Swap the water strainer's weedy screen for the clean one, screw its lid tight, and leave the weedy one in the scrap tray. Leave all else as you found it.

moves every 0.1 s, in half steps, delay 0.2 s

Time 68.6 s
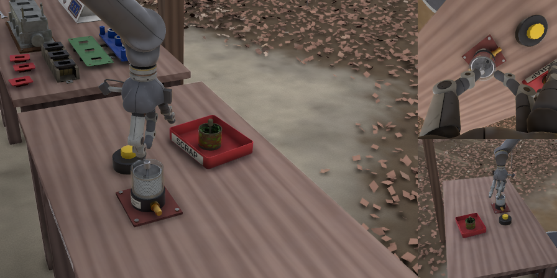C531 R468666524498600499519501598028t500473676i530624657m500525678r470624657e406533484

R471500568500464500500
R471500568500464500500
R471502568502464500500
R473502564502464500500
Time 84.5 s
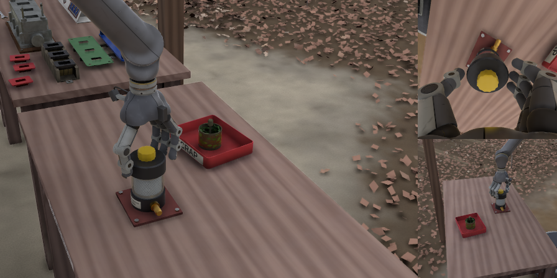C531 R469672518500600500554500584099t500437676i530560678m500560678r470560678e405534490

R500500498500396500500
R500500500500396500500
R500500502500396500500
R502500500500394500500
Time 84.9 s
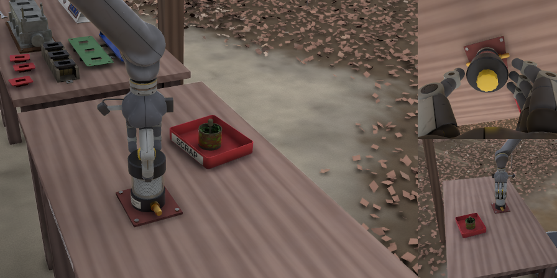C531 R469672518500600500475500597099t500437676i530560678m500560678r470560678e408535481

R502500498500394500500
R500500500500396500500
R500500500500396500500
R500498500500398500500
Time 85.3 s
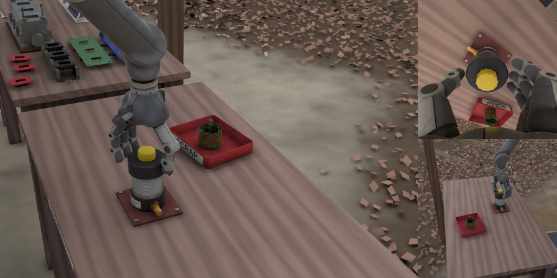C531 R470672518500600500412500547099t500437676i530560678m500560678r470560678e412537474

R500498500500416500500
R500500500500438500500
R500500500500468500500
R500500500500492500500
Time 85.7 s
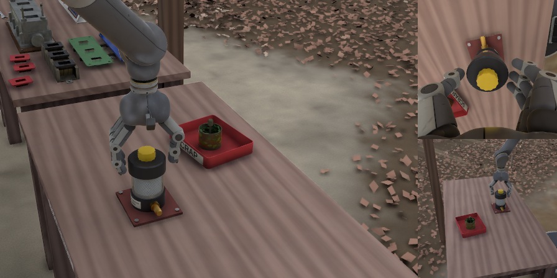C531 R470672518500600500403500475099t500437676i530560678m500560678r470560678e414539468

hold
hold
Rt500508500i500491500m500492500r500492500
R500500500500504500500t500512500i500488500m500488500r500488500
R500500500500508500500i500488500m500488500r500488500
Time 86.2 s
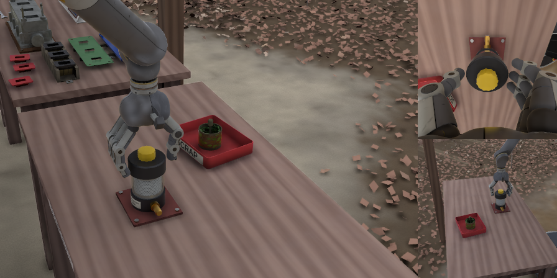C531 R470672518500600500408500461099t500438676i530559678m500559678r470560678e415540466

R500500500500514500500t500501500i500488500m500501500r500488500
R500500500500534500500t500501500i500499500m500497500r500499500
R500500500500560500500t500513499i500495499m500490499r500496499
R500500500500584500500t500526496i500491498m500483498r500491498
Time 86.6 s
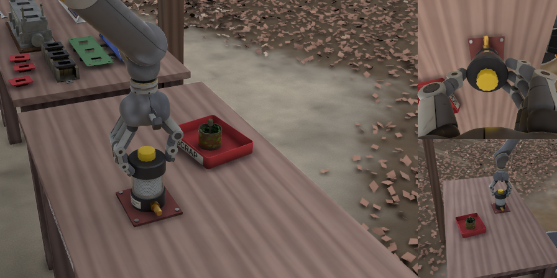C531 R470672518500600500404500470087t500444676i530545678m500554678r470545678e414539467

R500500500500598500500t500529496i500488498m500481498r500488498
R498500500500606500500t500533494i500483498m500475497r500484498
R498498500500606500500i500483498r500484498
R498498500500606500500
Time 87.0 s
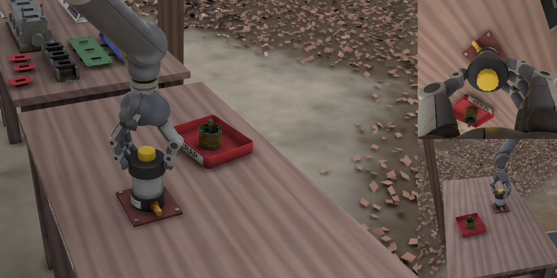C531 R470672518500600500407500536083t500447675i530544677m500553678r470544677e412537472

R498500500500606500500t500533494
R498500500500606500500
R500498500500606500500
R500498500500606500500
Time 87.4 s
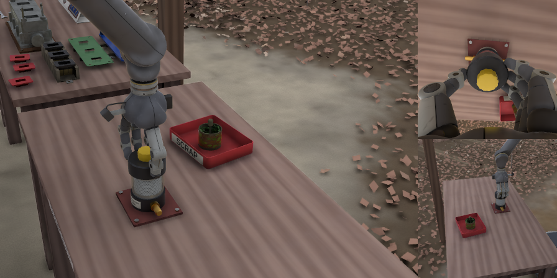C531 R470673518500600500463500593083t500447675i530543678m500552678r470543678e410535479

R500500500500606500500
R500500500500606500500
R500498500500606500500
R500498500500606500500
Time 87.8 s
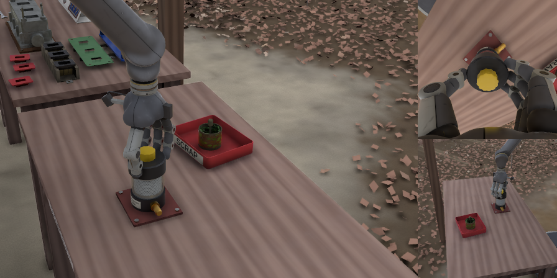C531 R470673518500600500544500590083t500447675i530543678m500552678r470543678e406534486

R500500500500606500500
R500500500498606500500
R500498500498606500500
R500498500500606500500
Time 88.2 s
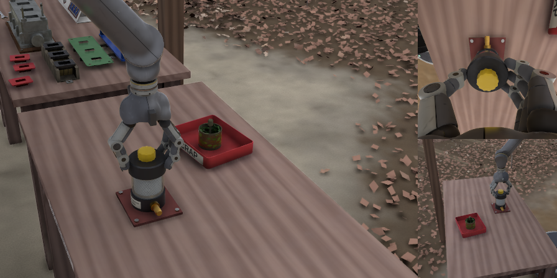C531 R470673518500600500596500528083t500447675i530543678m500552678r470543678e403534494

R500500500500606500500e481508543
R500498500500606500500
R500498500500606500500
R500500500500606500500
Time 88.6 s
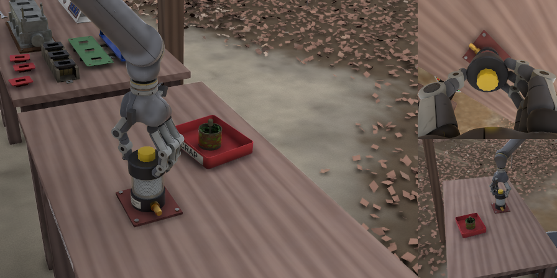C531 R470673518500600500586500449083t500447675i530543678m500552678r470543678e399536504

R500498500500606500500
R500498500500604500500
R500500500500604500500
R500498500500606500500
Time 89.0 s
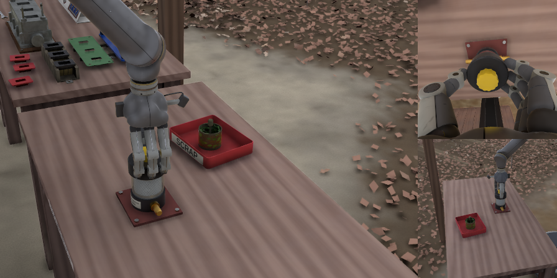C531 R470673518500600500520500402083t500447675i530543678m500552678r470543678e395539513

R498498500500606500500
R498498500500606500500
R498498500500606500500
R498498500500606500500
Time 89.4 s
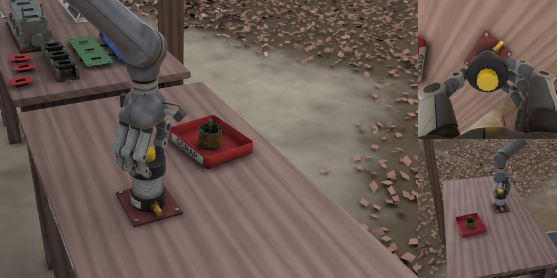C531 R470673518500600500442500418083t500447675i530543678m500552678r470543678e391544523

R498498500500606500500
R500498500500606500500
R498498500500602500500
R498498500500584500500
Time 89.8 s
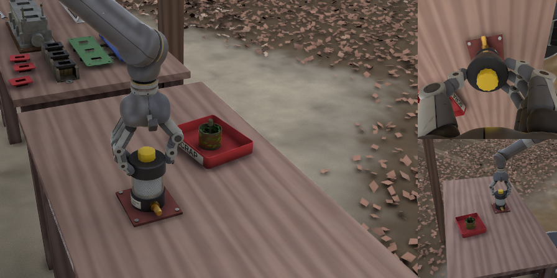C531 R470673518500600500401500488083t500447675i530543678m500552678r470543678e387551532

R498498500500562500500e486536529
R498498500500532500500
R500498500500510500500
R500498500500500500500
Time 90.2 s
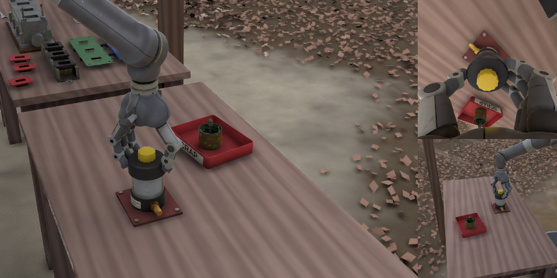C531 R470673518500600500410500544083t500446675i530543678m500552678r470543678e384560539

hold
hold
hold
R498498500500498500500t500517498i500492499m500488499r500493499
R498498500500496500500t500499500i500499500m500499500r500499500
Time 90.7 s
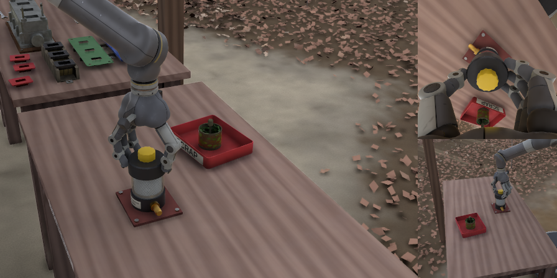C531 R470673518500600500411500545083t500446675i530543678m500552678r470543678e384561540

Rt500499500i500502500m500502500r500502500
Rt500498500i500503500m500503500r500503500
R500500500500494500500t500498500i500504500m500504500r500504500
R500500500500486500500t500494500i500513500m500507500r500513500
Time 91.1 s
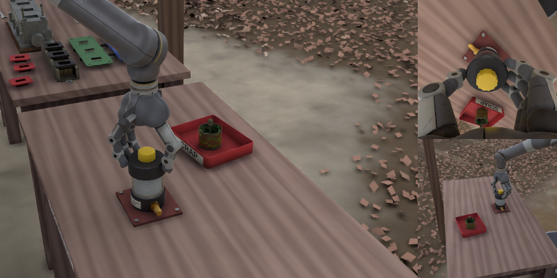C531 R470673518500600500410500544087t500443675i530544678m500554678r470544678e384560540

R500498500500466500500t500491500i500515500m500507500r500515500
R500498498500442500500t500494500i500511500m500503500r500511500
R500500498500418500500t500499500
R500500500500402500500
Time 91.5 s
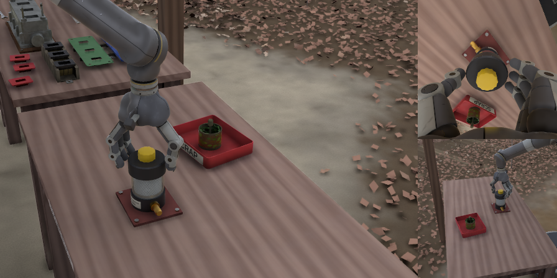C531 R470673518500600500403500525100t500437676i530557678m500560678r470557678e384559539

R500500500500396500500
R500500500500394500500
R500498500500394500500
R500498500500394500500
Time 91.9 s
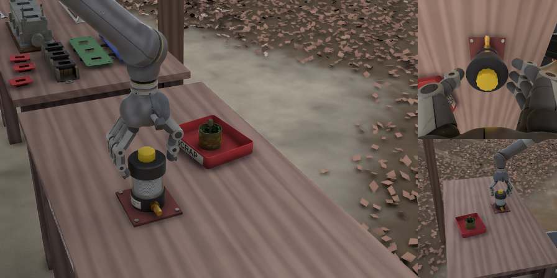C531 R470673518500600500413500451100t500437676i530560678m500561678r470559678e387551531

R500500500502396500500
R500500500502396500500
R500498498500394500500
R500498500500394500500
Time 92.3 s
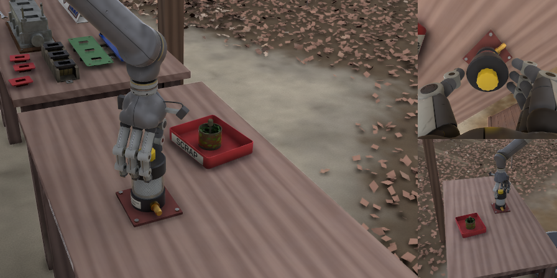C531 R470673518500600500476500403100t500437676i530560678m500560678r470559678e392543522

R500500500500396500500
R500500500500396500500
R500500500500396500500
R498500500500394500500
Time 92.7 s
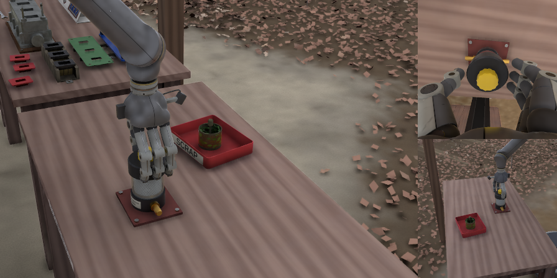C531 R470673518500600500555500417100t500437676i530560678m500560678r470559678e396538512

R500500500500394502500
R500500500500396502500
R500498500502396500500
R500498498502396500500
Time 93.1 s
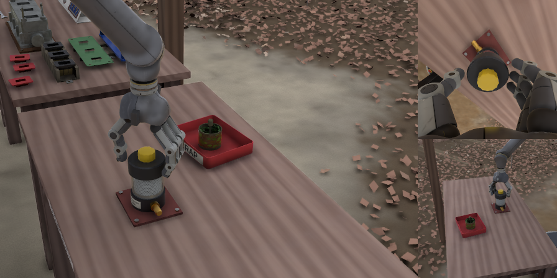C531 R470673518500600500599500484100t500437676i530560678m500560678r470559678e399536504

R500500498500394500500
R500502500500394500500
R500500500500396500500
R500498500500396500500
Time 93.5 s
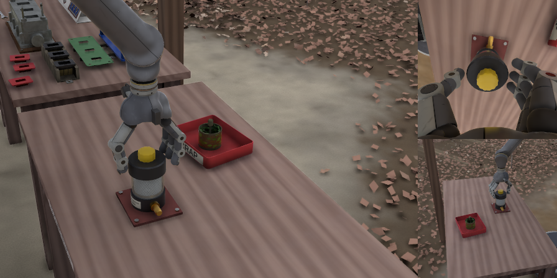C531 R470673518500600500579500561100t500437676i530560678m500560678r470559678e403534494

R500500500500394500500
R500502500500394500500
R498500500500396500500
R498500498500396500500
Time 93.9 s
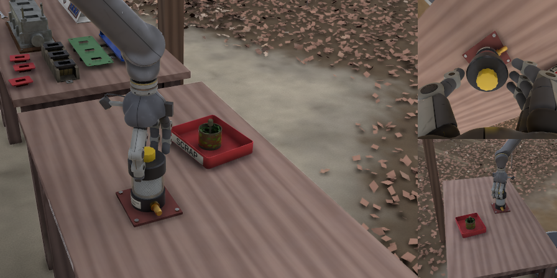C531 R470673518500600500509500600100t500437676i530560678m500560678r470559678e407534486

R500500498500394500500e512506473
R502500500500394500500
R502500502500396500500
R500500500500396500500
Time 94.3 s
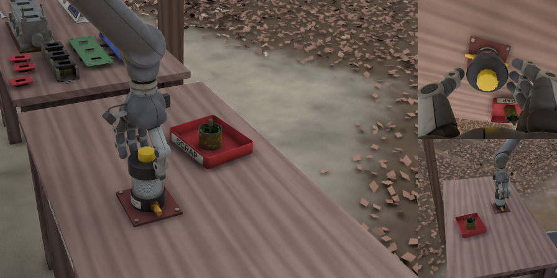C531 R470673518500600500433500574100t500437676i530560678m500560678r470559678e409535479

R498500500500394500500
R500500500500398500500
R500500500500416500500
R500500500500440500500
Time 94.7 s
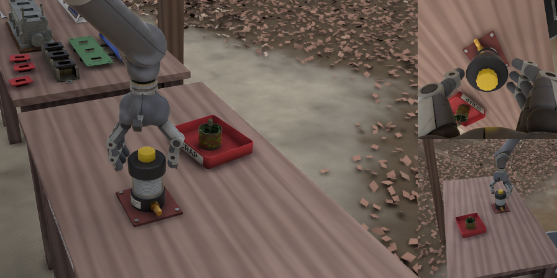C531 R470673518500600500400500502100t500437676i530560678m500560678r470559678e412538472

R500500500500468500500
hold
R500500500500500500500
hold
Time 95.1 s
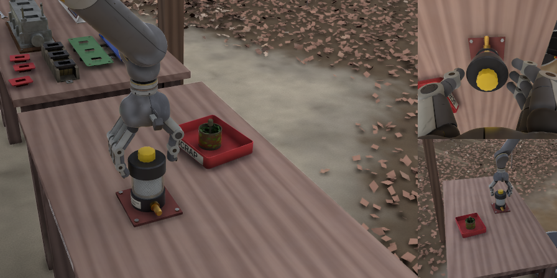C531 R470673518500600500407500464100t500437676i530560678m500560678r470559678e414539468

Rt500507500i500496500m500496500r500496500
R500498500500502500500t500514500i500488500m500488500r500488500
R500498500500504500500i500488500m500488500r500488500
R500500500500508500500t500502501i500488500m500488500r500488500
R498500500500514500500t500496500i500501500m500499500r500501500
R498500500500534500500t500508500i500497500m500494500r500497500
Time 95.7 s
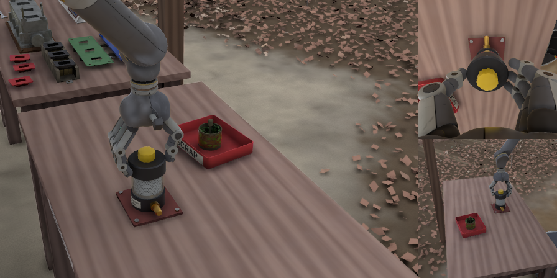C531 R470673518500600500406500466086t500445676i530550678m500554678r470550678e414539468

R500502500500558500500t500523498i500492499m500489499r500492499
R500502500500580500500t500532495i500486498m500484498r500486498
R498500500500594502500m500482498
R498500500500600502500t500533493i500484497m500476497r500483497
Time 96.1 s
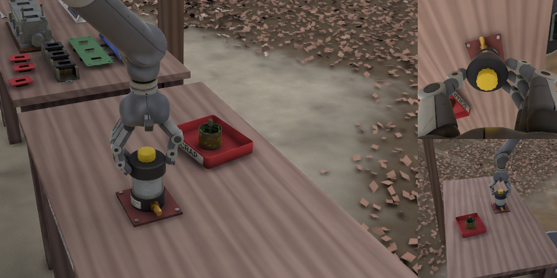C531 R470673518500600500400500492085t500446676i530545678m500553678r470545678e413538470

R498500500500602500500
R498500502500602500500i500484498
R498500502500602500500
R498500502500602500500
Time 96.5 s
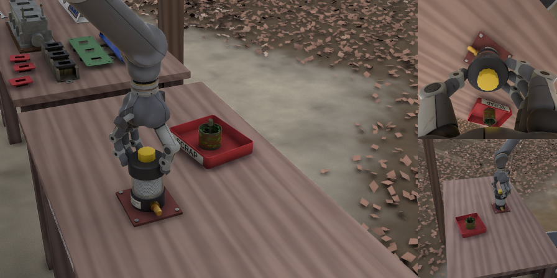C531 R470673518500600500422500563083t500447676i530544678m500553678r470544678e411536476

R498500502500602500500
R500500502500602500500
R500500502500602500500
R500500502500602500500
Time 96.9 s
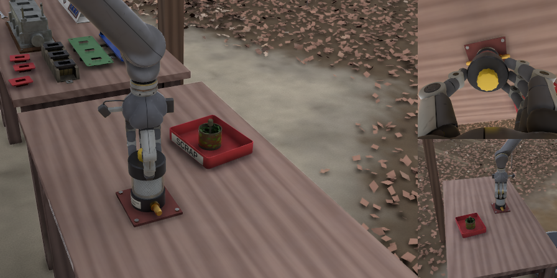C531 R470673518500600500490500599083t500447676i530544678m500553678r470544678e408535484

R500500500500602500500
R500500500500602500500
R500500500500602500500
R500500500500602500500
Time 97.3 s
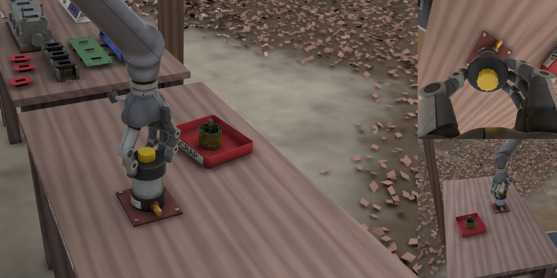C531 R470673518500600500564500577083t500447676i530544678m500553678r470544678e405534491

R500500500500602500500
R500500500500602500500
R500500500498602500500
R500500500498602500500
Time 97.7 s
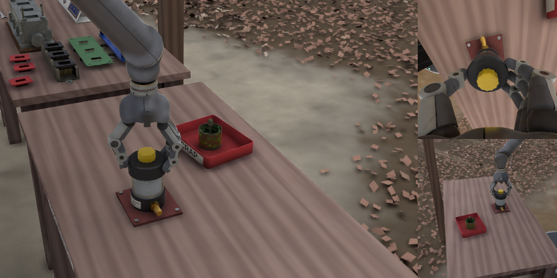C531 R470673518500600500600500508083t500447676i530544678m500553678r470544678e401535499

R500500500500600500500e481512545
R500500500500600500500
R500500498500602500500
R500500498500602500500
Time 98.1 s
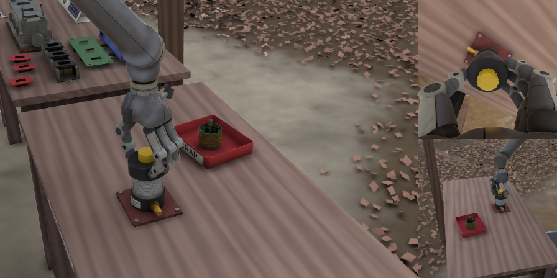C531 R470673518500600500576500435083t500447676i530544678m500553678r470544678e398537508

R500500498500598500500
R500500498500586500500
R500500498500568500500
R498498498500550502500
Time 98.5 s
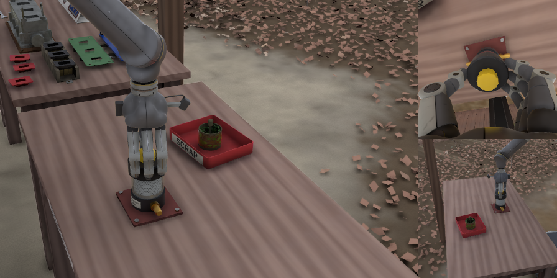C531 R470673518500600500507500400083t500447676i530544678m500553678r470544678e394541517

R498498498500534500500
R498500500500518500500
hold
hold
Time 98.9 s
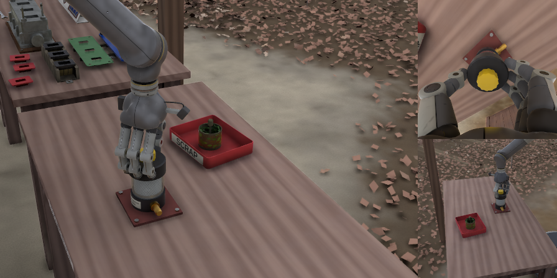C531 R470673518500600500466500406083t500447676i530543678m500553678r470544678e391543522

R498498498500522500500
R498500498500550500500
R498500498500576500500
R498500498500592500500
